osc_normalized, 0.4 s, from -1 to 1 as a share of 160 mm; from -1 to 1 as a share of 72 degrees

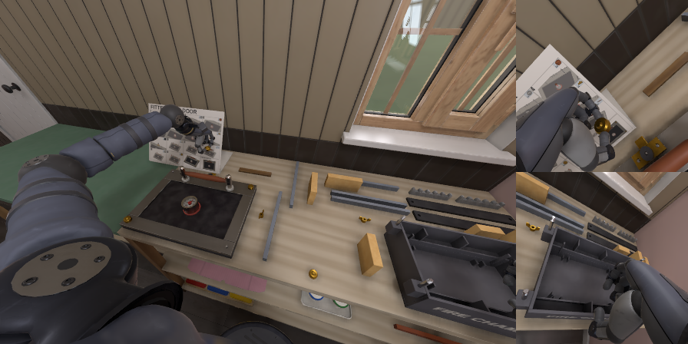R 440 -361 182, 0 0 -100, 99 -16 0, 18, tips 17 24 106, 17 70 107, 7 44 74, -10 40 66, -21 39 60. L 571 529 161, 0 0 -100, -100 -7 0, 11, tips 18 -29 106, 18 -64 108, 7 -45 63, -10 -42 56, -22 -41 51. Base. Head 28 42. Camera 124 39 596, 66 35 -67, 47 -88 0

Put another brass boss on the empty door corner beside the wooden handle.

[0.000, 0.000, 0.000, 0.000, 0.000, 0.000, 0.63, 0.000, 0.000, 0.000, 0.000, 0.000, 0.000, 0.000, 0.000, 0.000, 0.000, 0.000, 0.000, 0.000, 0.000, 0.000, -0.277, 0.522, -0.097, 0.000, 0.000, 0.000, 1.00, 0.000, 0.000, 0.000, 0.000, 0.000, 0.000, 0.000, 0.000, 0.000, 0.000, 0.000, 0.000, 0.000, 0.000, 0.000, 0.000, 0.000, 0.000, 0.000, 0.000]
